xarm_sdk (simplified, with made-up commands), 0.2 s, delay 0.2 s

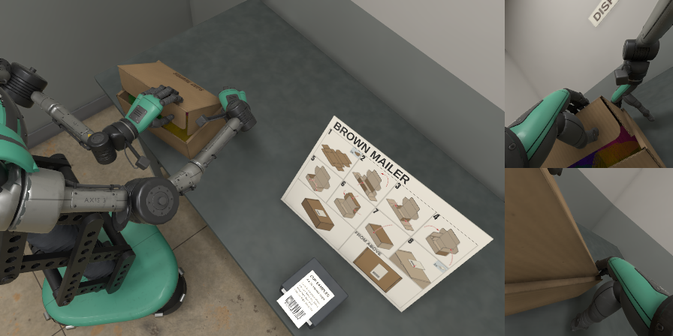R 577 -59 875, 8 20 -98, 39 89 21, 96, tips 15 -13 123, 21 106 124, 4 106 125, -13 107 121, -28 105 102. L 421 -36 987, 70 20 -69, -67 -17 -73, 40, tips 15 -26 124, 21 -81 125, 4 -81 126, -13 -80 122, -27 -78 109. Base. Camera 198 -655 1794, 31 38 -87, 79 -61 2
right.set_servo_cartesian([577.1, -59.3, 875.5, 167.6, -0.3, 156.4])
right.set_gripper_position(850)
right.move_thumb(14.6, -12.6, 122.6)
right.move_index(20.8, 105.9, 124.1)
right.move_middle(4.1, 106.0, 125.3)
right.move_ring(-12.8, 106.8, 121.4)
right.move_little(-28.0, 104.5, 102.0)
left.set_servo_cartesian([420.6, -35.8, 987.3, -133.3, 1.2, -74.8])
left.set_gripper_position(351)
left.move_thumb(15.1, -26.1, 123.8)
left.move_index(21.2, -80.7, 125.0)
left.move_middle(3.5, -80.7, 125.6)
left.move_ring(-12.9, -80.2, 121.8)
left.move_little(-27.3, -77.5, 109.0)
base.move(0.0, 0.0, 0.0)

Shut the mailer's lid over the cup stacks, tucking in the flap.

right.set_servo_cartesian([577.6, -59.4, 875.1, 167.6, -0.3, 156.4])
right.move_thumb(14.7, -12.6, 122.6)
right.move_index(20.8, 105.8, 124.2)
right.move_middle(4.1, 106.2, 125.2)
right.move_ring(-12.8, 106.2, 121.5)
right.move_little(-28.0, 104.9, 102.5)
left.set_servo_cartesian([423.9, -35.5, 1004.4, -140.1, 1.3, -75.0])
left.set_gripper_position(343)
left.move_thumb(15.0, -26.3, 124.0)
left.move_index(21.2, -80.8, 125.1)
left.move_middle(3.5, -80.7, 125.7)
left.move_ring(-12.9, -80.7, 121.8)
left.move_little(-27.2, -77.6, 109.0)
base.move(-0.1, 0.0, 0.0)
